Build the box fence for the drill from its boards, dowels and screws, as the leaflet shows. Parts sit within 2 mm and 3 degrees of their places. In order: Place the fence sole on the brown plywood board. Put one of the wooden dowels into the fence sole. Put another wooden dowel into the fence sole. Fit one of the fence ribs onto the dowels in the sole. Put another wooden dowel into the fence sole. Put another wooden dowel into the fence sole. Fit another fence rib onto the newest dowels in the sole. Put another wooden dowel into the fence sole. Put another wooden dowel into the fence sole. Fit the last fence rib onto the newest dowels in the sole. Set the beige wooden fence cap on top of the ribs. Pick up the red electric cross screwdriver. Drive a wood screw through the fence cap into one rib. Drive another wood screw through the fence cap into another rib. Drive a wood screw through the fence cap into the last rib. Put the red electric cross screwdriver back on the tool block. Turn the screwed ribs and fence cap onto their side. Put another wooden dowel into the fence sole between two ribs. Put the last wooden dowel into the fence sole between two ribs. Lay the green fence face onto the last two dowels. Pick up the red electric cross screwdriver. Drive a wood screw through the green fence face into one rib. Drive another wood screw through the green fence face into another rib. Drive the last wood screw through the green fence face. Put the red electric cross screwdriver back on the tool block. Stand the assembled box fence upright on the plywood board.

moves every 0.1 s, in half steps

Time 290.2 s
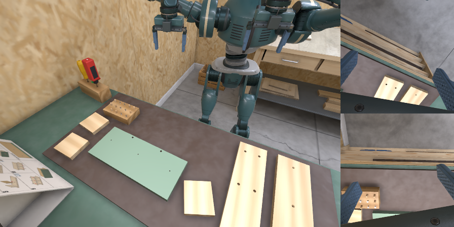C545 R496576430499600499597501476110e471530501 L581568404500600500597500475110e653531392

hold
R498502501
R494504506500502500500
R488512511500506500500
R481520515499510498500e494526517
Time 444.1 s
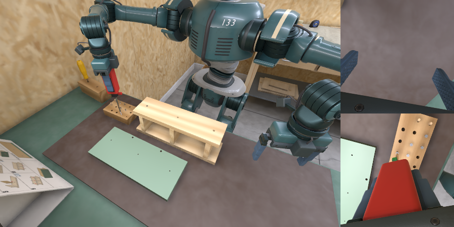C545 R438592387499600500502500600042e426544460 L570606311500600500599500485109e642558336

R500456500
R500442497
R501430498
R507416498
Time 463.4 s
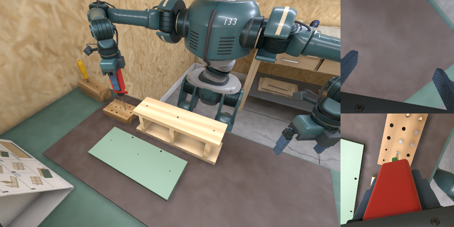C545 R442597393500600500502500600042e417548464 L588606318499600500600501502109e654558354

hold
hold
hold
hold
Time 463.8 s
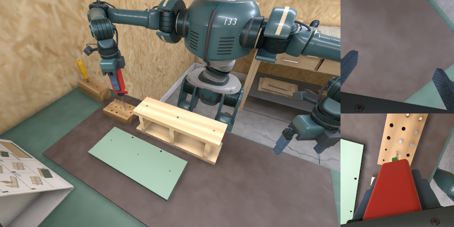C545 R442597393500600500502500600042e417548464 L588606318499600500600501502109e654558354

hold
R500500500
R500494500
R499486499
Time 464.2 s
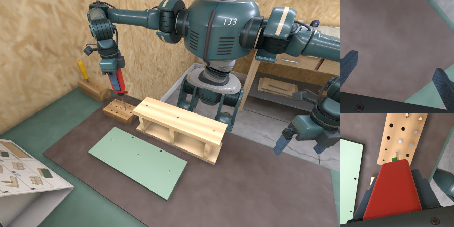C545 R442597393500600500502500600042e417548463 L587606318500600500600500502109e654558354

R499474499
R500464500
R500456500
R500450500
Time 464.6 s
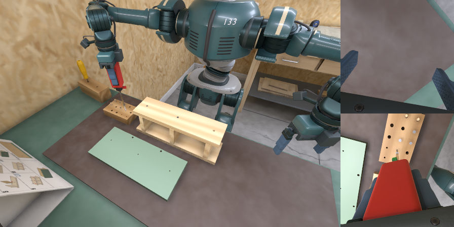C545 R442589393500600500502500600042e417546463 L587606318500600500600500502109e654558354

R500436500
R501420499e504470490
R510410493e506462480
R523410486e508458468
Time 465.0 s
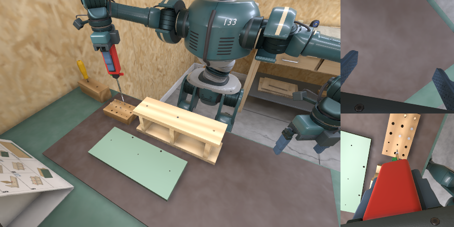C545 R443572393500600500502500600042e418540461 L587606318500600500600500502109e654558354

R543426475e511458454
R563446465
R584470452
R599486444
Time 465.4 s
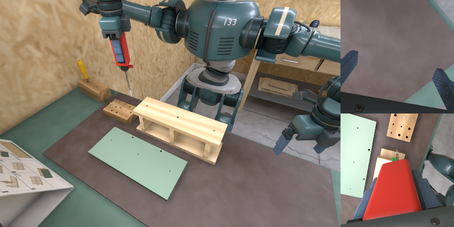C545 R458562384500600500502500600042e422532448 L587606318500600500600500502109e654558354

R606496440
R609498440
R610500439e551466409
R610500439
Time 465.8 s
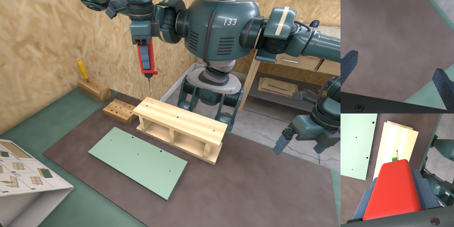C545 R481562371500600501502499600042e431525428 L587606318500600500600500502109e654558354

R610498439497500500500
R610498439
R610498439
R609498437
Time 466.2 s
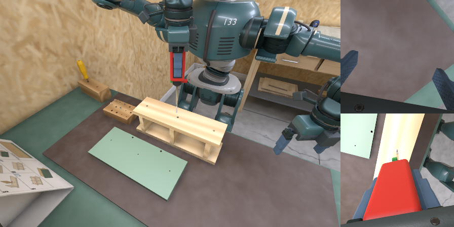C545 R505562359500600500502500600042e447520409 L587606318500600500600500502109e654558354

R610498436
R607498439
R596498444
R582498452
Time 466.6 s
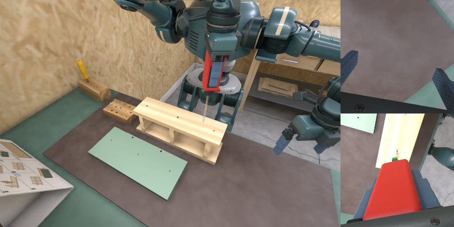C545 R527562346500600501502499600042e469519396 L588606318500600500600500502109e654558354

R557498464
R534498478
R514498489
hold
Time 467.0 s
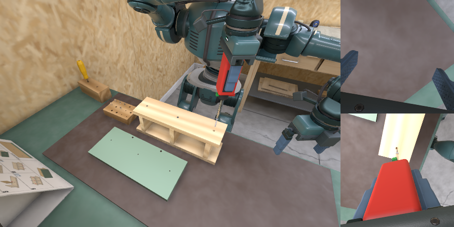C545 R534562342500600500502500600042e479520392 L587606318500600500600500502109e654558354

hold
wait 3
R497498500
hold
hold
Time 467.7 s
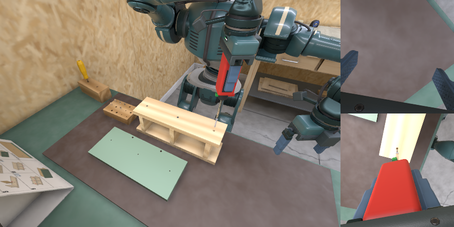C545 R533562342500600500502500600042e478520392 L587606318500600500600500502109e654558354

hold
R500500500
R500504500
R500510500
R499514501
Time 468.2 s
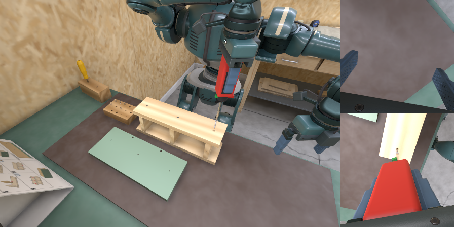C545 R533564342500600500502500600042e478520392 L587606318500600500600500502109e654558354

R500516503
R501516501
R500514500
R500514500
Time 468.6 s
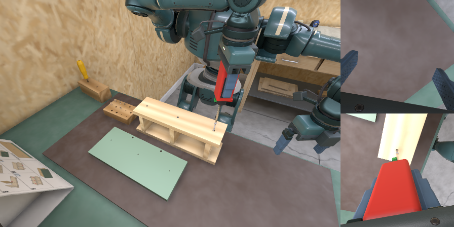C545 R533568342500600500502500600042e477522392 L587606318499600500600500502109e654558354

R500514500
R500514500
R500512500
R500508500
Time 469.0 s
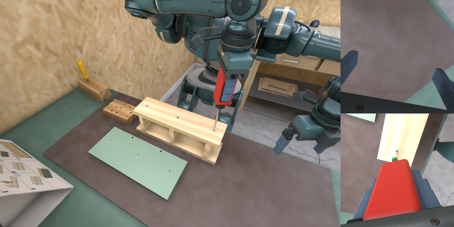C545 R533571342500600500502500600042e476523391 L587606318500600500600500502109e654558354

R500508500
R501508501
R501508501
R501510501
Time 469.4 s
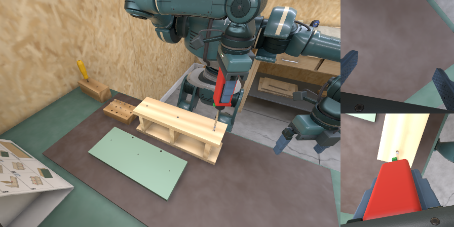C545 R533572342500600499502501600042e476523391 L587606318499600500600501502109e654558354

R500514500
R500518500
R500520500
R500524500
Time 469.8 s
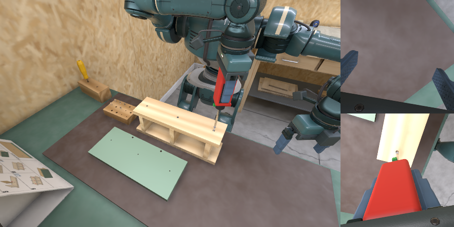C545 R533572343501600499502501600042e476524391 L587606318499600500600501502109e654558354

hold
hold
R499524499
hold
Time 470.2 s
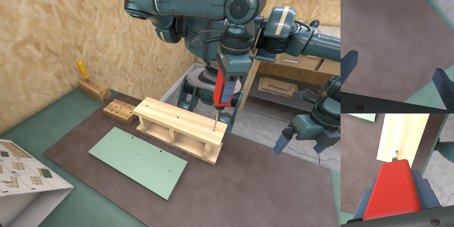C545 R533572343501600499501501600042e476524391 L588606318499600500600501502109e654558354

hold
R501524499
hold
hold
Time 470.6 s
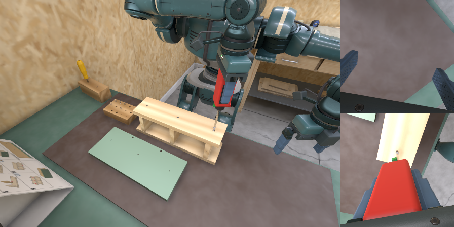C545 R533573343501600499501501600042e476524391 L587606318499600500600501502109e654558354

R499522499
R499522499
hold
R500522500
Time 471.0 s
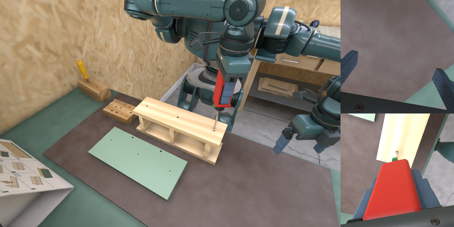C545 R533573343501600499501501600042e476524391 L587606318499600500600501502109e654558354

hold
hold
R500522497
hold
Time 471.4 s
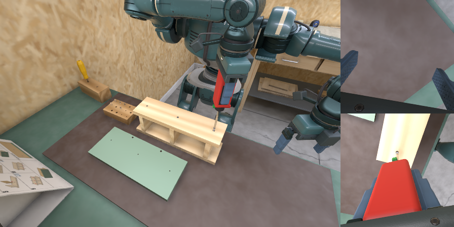C545 R533573342501600499501501600042e476524391 L587606318499600500600501502109e654558354

R500522500501502501500
hold
hold
R499520499
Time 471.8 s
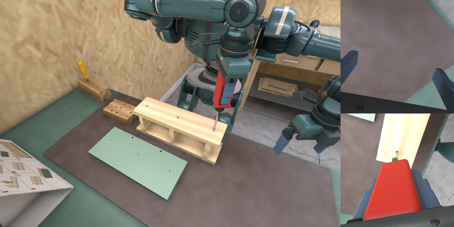C545 R533574343500600499501501600042e476524391 L587606318499600500600501502109e654558354

hold
hold
hold
hold
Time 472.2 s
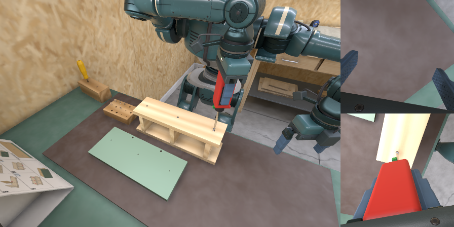C545 R533574343501600499501501600042e476524391 L588606318499600500600501502109e654558354

hold
hold
hold
hold
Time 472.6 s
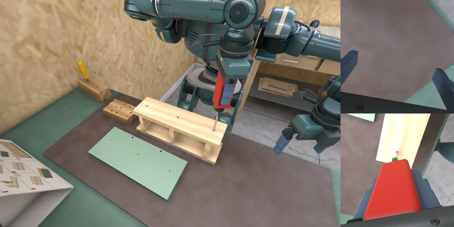C545 R533574342501600499501501600042e476524391 L587606318499600500600501502109e654558354

R499518499
hold
hold
R500518500
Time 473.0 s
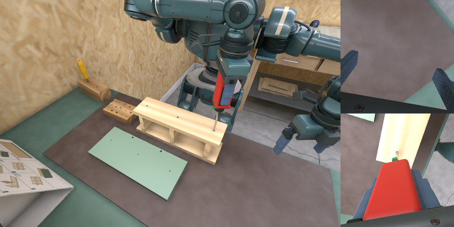C545 R533574342501600499501501600042e476525391 L587606318499600500600501502109e654558354

R500520500
hold
hold
R499520499
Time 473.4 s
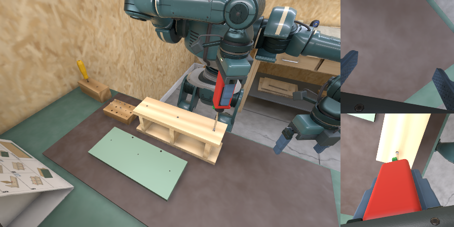C545 R533574343500600499501501600042e476525391 L587606318499600500600501502109e654558354

hold
R499520499
hold
R499522499
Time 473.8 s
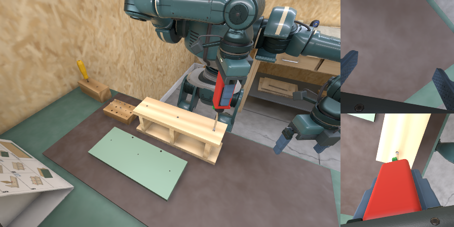C545 R533575342501600499501501600042e476525391 L588606318499600500600501502109e654558354

hold
hold
hold
R500522500
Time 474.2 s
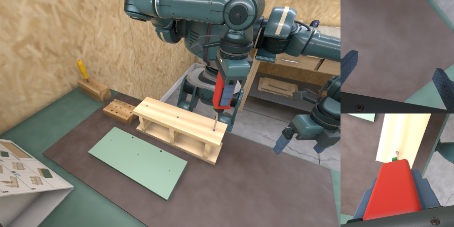C545 R533575342501600499501501600042e476525391 L588606318499600500600501502109e654558354

hold
R499522499
R499522499
hold
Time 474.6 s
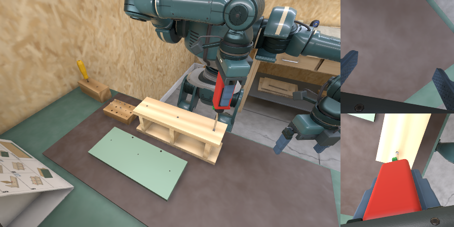C545 R533575343501600499501501600042e476525391 L588606318499600500600501502109e654558354

R499522499
R499524499
hold
hold
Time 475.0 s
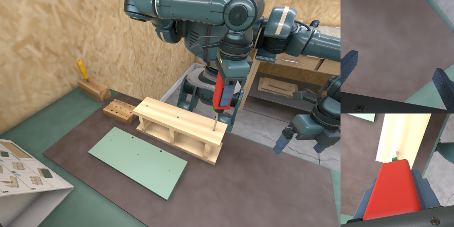C545 R533575343501600499501501600042e476525391 L588606318499600500600501502109e654558354

hold
R499524499
hold
R500524500
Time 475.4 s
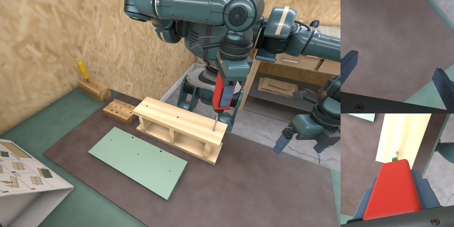C545 R533575343501600499501501600042e476525390 L588606318499600500600501502109e654558354

hold
R499524499
R499524499
R499526499
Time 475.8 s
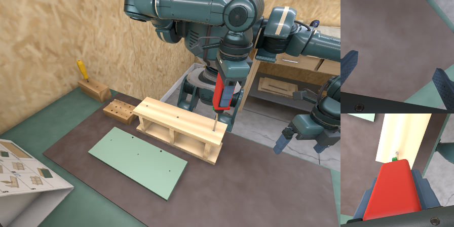C545 R533576343501600499501501600042e475525390 L588606318499600500600501502109e654558354

hold
hold
hold
R499526499
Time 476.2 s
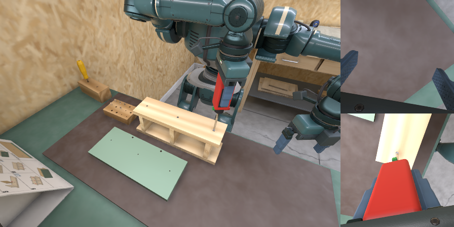C545 R533576343501600499501501600042e475525390 L588606318499600500600501502109e654558354

hold
R499526499
hold
R499526499
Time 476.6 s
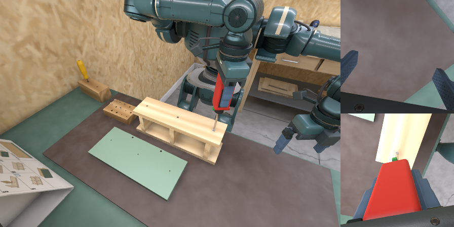C545 R533576343501600499501501600042e475525390 L588606318499600500600501502109e654558354

hold
R499528499
hold
hold
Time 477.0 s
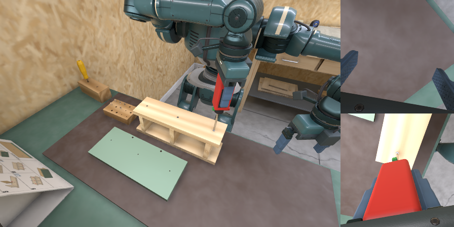C545 R533576343501600499500501600042e475525390 L588606318499600500600501502109e654558354

R499528499
hold
hold
hold
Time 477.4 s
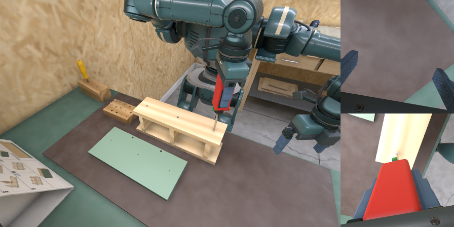C545 R533576343501600499500501600042e475526390 L588606318499600500600501502109e654558354

hold
hold
hold
hold
